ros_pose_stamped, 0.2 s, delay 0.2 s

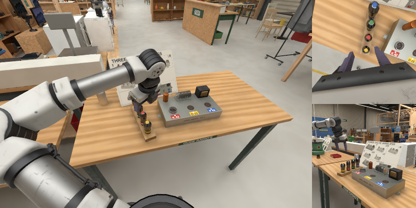R 661 106 210, 23 21 -95, 80 -60 6, 61. Base. Head 6 42. Camera 253 9 591, 74 8 -67, 11 -99 0
pose: {position: {x: 0.6609, y: 0.1056, z: 0.2104}, orientation: {x: -0.881, y: -0.446, z: -0.151, w: 0.042}}
gripper: {position: 0.0610}
base: {forward: 0.0000, left: 0.0000, turn_left: 0.000}
head: {pan: 0.105, tilt: 0.732}

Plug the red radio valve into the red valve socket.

pose: {position: {x: 0.6701, y: 0.1197, z: 0.1841}, orientation: {x: -0.968, y: -0.151, z: -0.198, w: 0.019}}
base: {forward: -0.0002, left: 0.0002, turn_left: 0.000}
